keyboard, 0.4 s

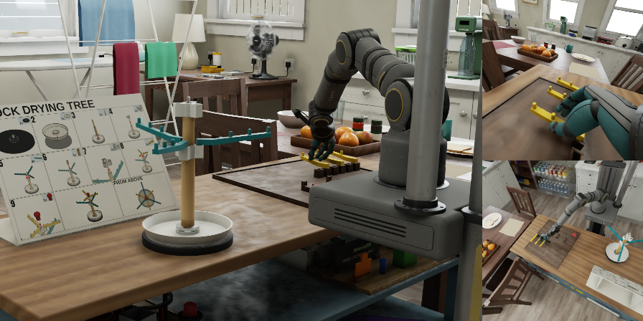R 225 438 2087, -35 84 41, 76 0 65, 20, tips 13 23 105, 18 56 105, 4 56 105. Base. Camera 495, 0 21 98, 100 -2 0

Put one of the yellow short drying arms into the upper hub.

> d1 f9 x1
